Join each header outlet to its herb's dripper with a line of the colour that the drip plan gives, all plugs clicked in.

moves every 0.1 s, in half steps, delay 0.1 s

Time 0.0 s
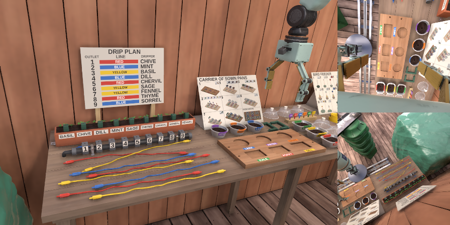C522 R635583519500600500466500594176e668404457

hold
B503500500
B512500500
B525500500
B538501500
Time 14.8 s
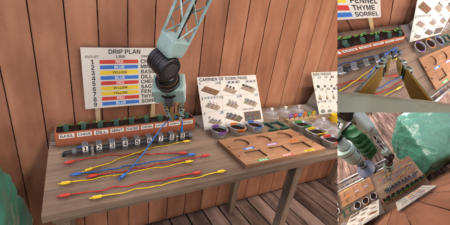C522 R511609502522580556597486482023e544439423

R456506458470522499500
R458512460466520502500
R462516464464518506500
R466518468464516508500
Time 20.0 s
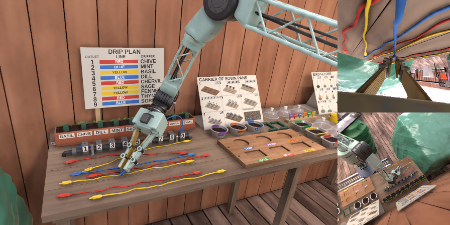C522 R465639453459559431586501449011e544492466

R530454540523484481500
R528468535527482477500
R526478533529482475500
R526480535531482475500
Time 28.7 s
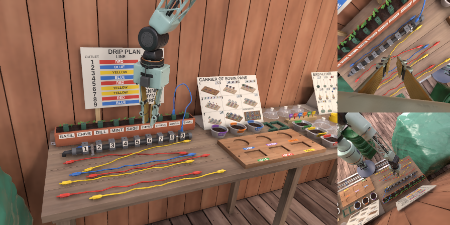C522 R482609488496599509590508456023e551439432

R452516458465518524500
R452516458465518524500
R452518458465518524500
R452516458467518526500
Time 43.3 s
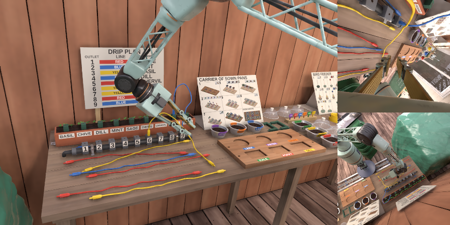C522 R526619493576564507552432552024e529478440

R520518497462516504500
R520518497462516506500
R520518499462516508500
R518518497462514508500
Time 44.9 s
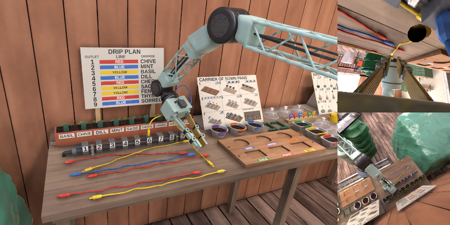C522 R540635491553554435577500563024e551511479

hold
hold
hold
R502498500
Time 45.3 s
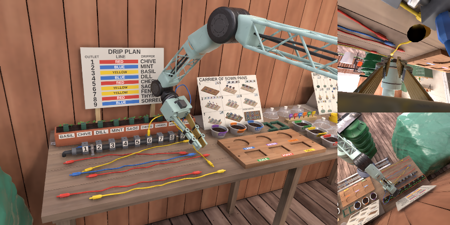C522 R540636491553554435577500563024e551510479

hold
hold
hold
hold
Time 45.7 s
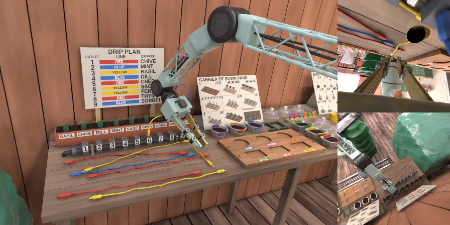C522 R540635491553554435577500563024e552510479

R511504481504506502500
R524508461506514506500
R533508450512520509500
R533514450513522511500
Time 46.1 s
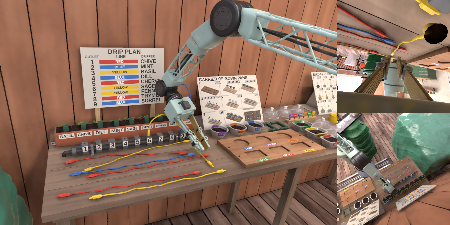C522 R544637485548557434581500559024e553505479

R526522455512518509500
R520532469508512506500
R509534484504508502500
R504526492
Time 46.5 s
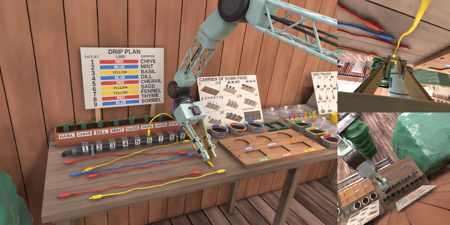C522 R549642477538563433587500550024e559492479

R502514498
hold
R500500500
R500500500502500500476
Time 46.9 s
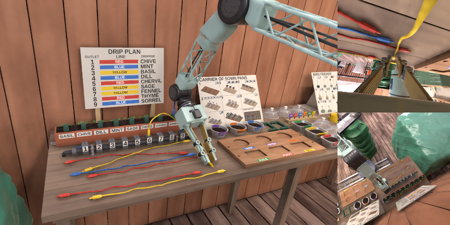C522 R549645477538564433587500549024e559494480

R500500500
hold
hold
hold
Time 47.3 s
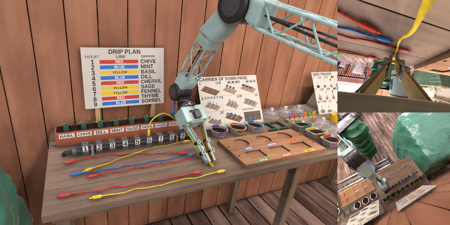C522 R549645477538564433587500549012e559494480

hold
hold
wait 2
R498496500
R490476504500498502500
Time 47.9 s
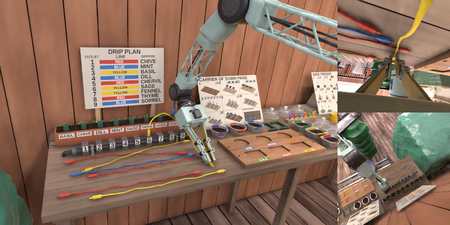C522 R549645477538564433587500549011e559494480

R482454509504498500500
R469442517516494497500
R459446518526488493500
R457456518533484490500
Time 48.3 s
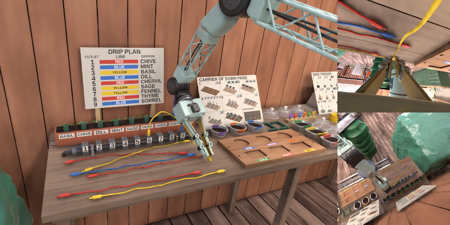C522 R546637479538567437587497550011e558486476

R459468514535484488500
R461476514537486490500
R461478514538486492500
R459480516540486494500
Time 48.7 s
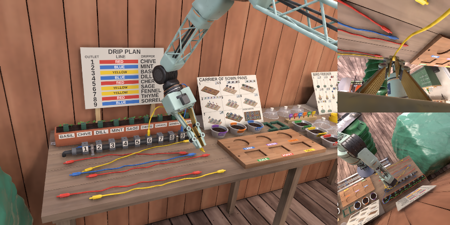C522 R537629482548577458581479555011e550475463

R457480518540486494500
R455482518540488496500
R451482518540488500500
R449480518540486504500
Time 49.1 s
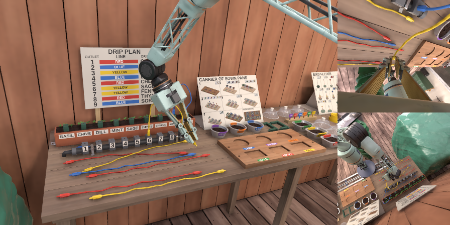C522 R528625486554583484575461553011e542466449

R449478520540486506500
R447478519540488508500
R445478521540488510500
R443476521537488514500
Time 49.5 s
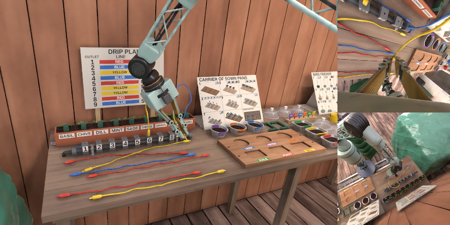C522 R518621490551585511573450547011e538459437

R441478521537488518500
R437476523535490522500
R435474523533490526500
R433472525529490529500
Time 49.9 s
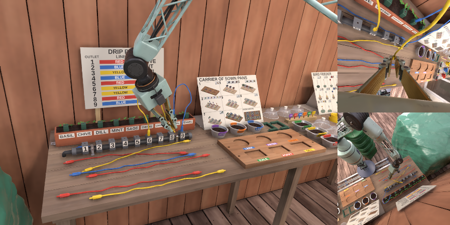C522 R505616494540584536576448539011e536453426

R431472525526490533500
R429476527522490535500
R427476528518492537500
R422482532512492539500
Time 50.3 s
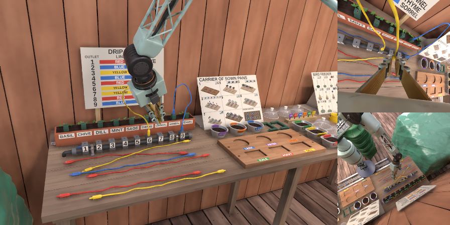C522 R491610500519583553584458534011e537446421

R422494538508494540500
R422514546504494542500
R427528555500496542500
R437534565498498536500
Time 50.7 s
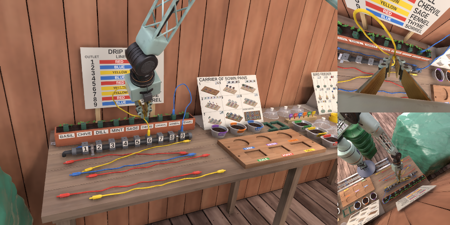C522 R474609507497581558592479534011e539446423

R448528572499498528500
R463516566499498518500
R475508557502498510500
R486502533
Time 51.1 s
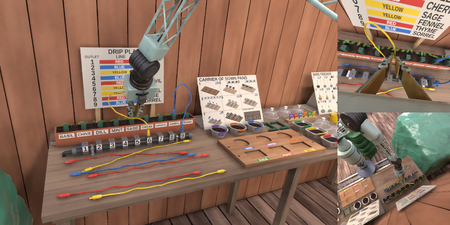C522 R463614520482580557594496534011e539453432

hold
hold
hold
hold
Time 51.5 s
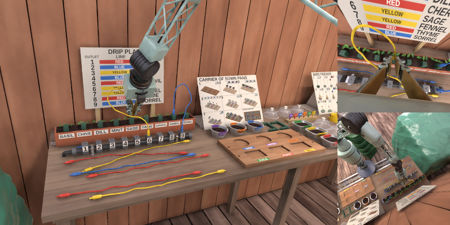C522 R462615525480579557594498535011e539455435

hold
R502502502
hold
hold
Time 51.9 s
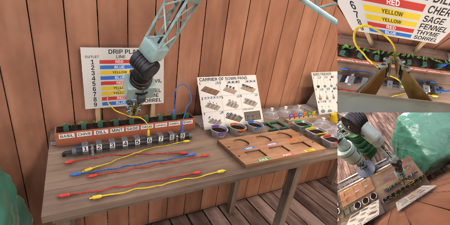C522 R462615525480579558594498535011e539455435

hold
hold
hold
R498506498
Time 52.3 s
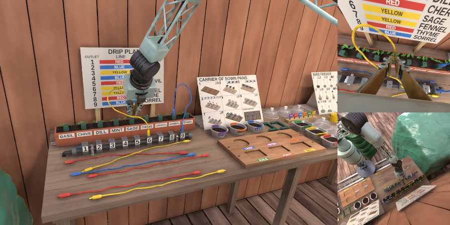C522 R462615525480579557594498535011e539455435

R498512496500500502500
R498514502
R498510506
R498508508
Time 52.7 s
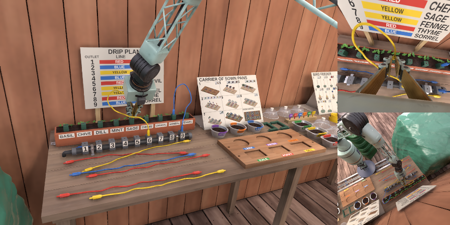C522 R461617525480579558594499535011e538457435

R498506508
R498504506
R498506504
R498510502
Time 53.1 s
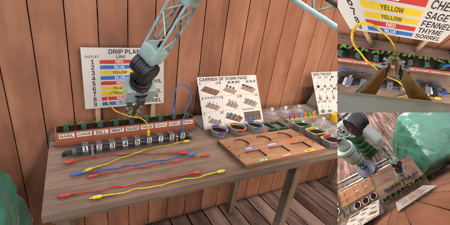C522 R461618526480579557594499535011e538458436

R500516500
R500526500
R500532498
R500530498
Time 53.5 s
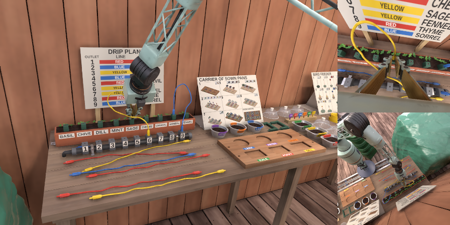C522 R461620526479578558594499535011e537459437

hold
R500508498
R500500498
R500498498
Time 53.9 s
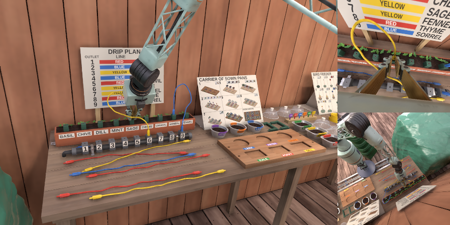C522 R461621526480579558594498534011e537461437

hold
hold
hold
hold
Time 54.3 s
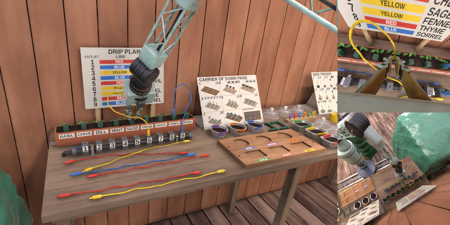C522 R461621526480580557594498535011e537460437

R500498500502500502513
R500498500498500498500
hold
hold
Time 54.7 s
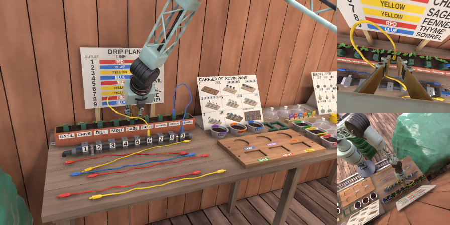C522 R461621526480579558594499535024e537460437

R500498498
R505482486
R509460470
R512444453496508502500
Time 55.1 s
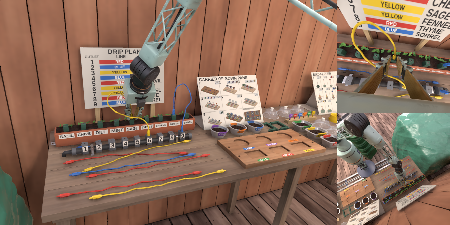C522 R461618524480579557594499535024e538459436

R515442443492516502500
R513454445486522499500
R510466452482526501500
R506478456478530501500
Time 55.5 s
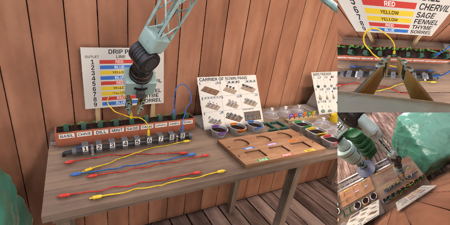C522 R464607513484582555597503524024e541447428

R506482452476530503500
R502486450474528505500
R500492450472526505500
R498500452468524506500
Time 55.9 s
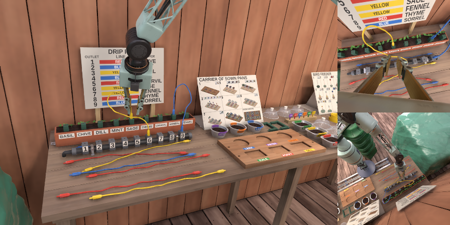C522 R465603504491590544600508503024e542443424

R494506452466522508500
R494510456466522508500
R492514458463520510500
R492518460463520512500
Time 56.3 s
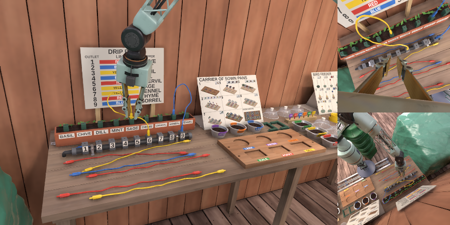C522 R464604494492597525598512484024e544442426

R492518462463518514500
R490518463463518514500
R490518465463518516500
R490518465463518516500
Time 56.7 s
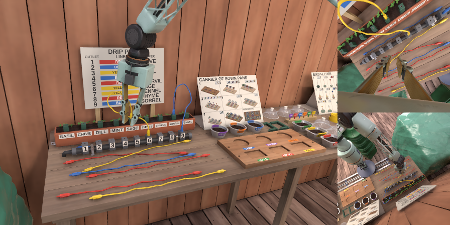C522 R462608486486599504593515467024e546444431

R490518467465518518500
R487520469465518518500
R489520469465518518500
R489520471465518520500
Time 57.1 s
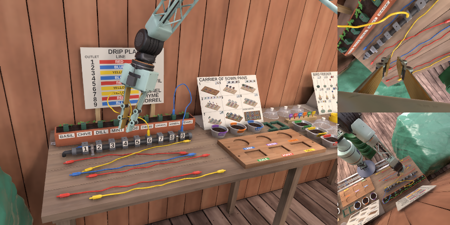C522 R460612478475595484586515452024e548448439

R489520469467518520500
R489520471469520521500
R489522469469522521500
R489520471469522521500
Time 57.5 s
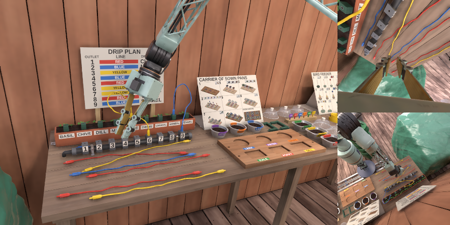C522 R458616472460587470577513437024e550453446

R489522471471524521500
R489524471473526521500
R489524471475526521500
R491526472477528519500
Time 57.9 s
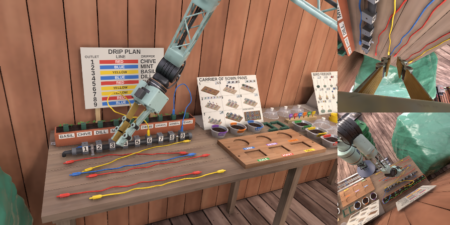C522 R456620465444574463563509423024e551458452

R489530471477530519500
R490534467481532517500
R488544465485532513500
R488550463490524509500
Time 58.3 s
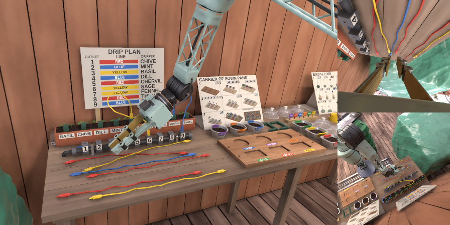C522 R454627459429562467544503410024e549465455

R489550469494514506500
R495538480
R496518490
hold
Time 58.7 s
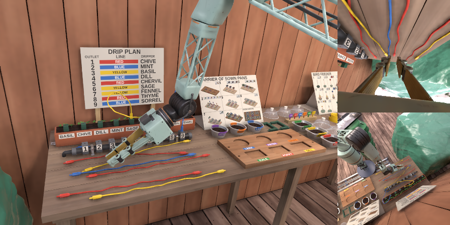C522 R452635453424558471536500407024e543473454

hold
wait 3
R500498500
hold
hold
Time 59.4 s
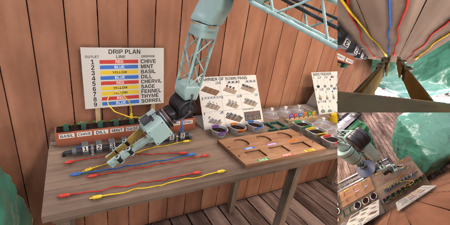C522 R452635453424558471536500407024e542473454

hold
R478504491
R459508482
R443516475
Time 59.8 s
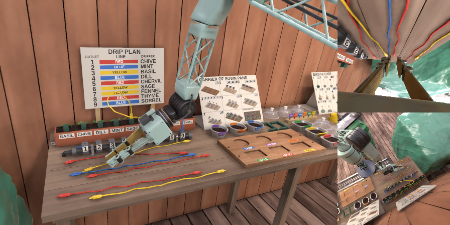C522 R451635453424558471536500407024e542474454

R445518475
R453526480500500502500
R469536486
R482534493500502502500
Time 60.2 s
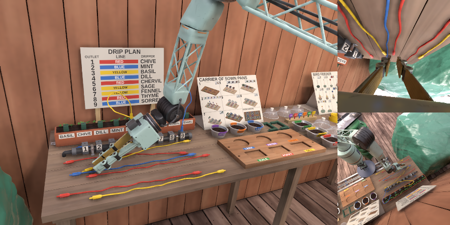C522 R439640447424558470537500407024e535479449

R492524496
R498514500
hold
hold
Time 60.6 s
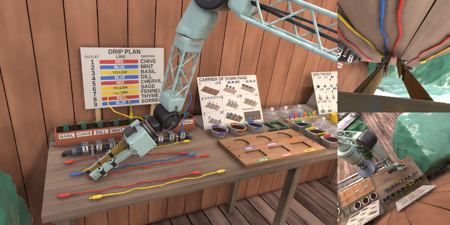C522 R437645446424558470536500407024e532485448

hold
hold
R500500500500500500476
hold
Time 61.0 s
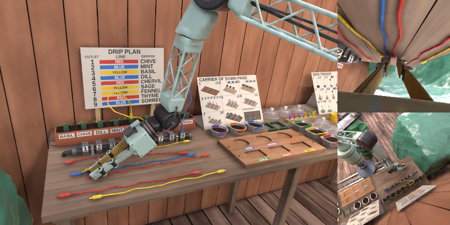C522 R437645446424558471536500407024e532485448

hold
hold
hold
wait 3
R506476508
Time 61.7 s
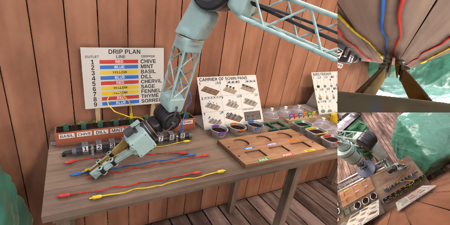C522 R437645446424558471536500407011e532485448

R511452517502496498500
R517442525504484494500
R519454527505472488500
R517468529509466484500
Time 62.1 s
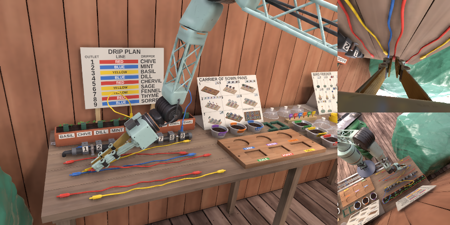C522 R439637450425559469539502408011e536478449

R517478527513466481500
R515484525517470481500
R515486525521472479500
R515486523523474479500
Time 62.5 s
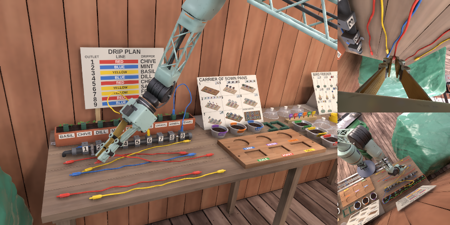C522 R442632455441569459559503420011e540472451

R515488523525476479500
R513490525527478479500
R515490525529478477500
R515492523531478477500
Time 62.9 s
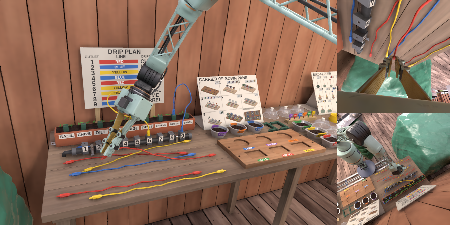C522 R446629460458582462573506432011e539467446

R513492523531480479500
R513492523533482480500
R513492525533482480500
R513492523535482480500
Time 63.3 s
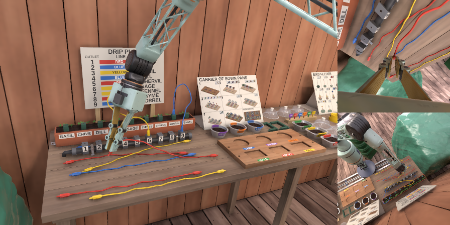C522 R449627465474593475583509445011e537463439

R515492525535482480500
R515492525537482482500
R513492525537482484500
R513492523537480484500
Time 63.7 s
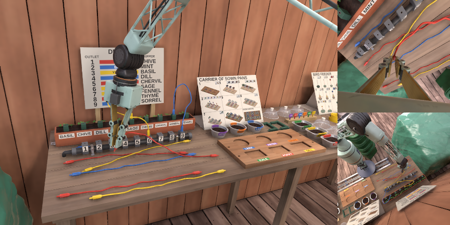C522 R452626471487599494591509459011e534459431

R515490525537480484500
R515490527537480486500
R515490527535480488500
R513490527535478490500
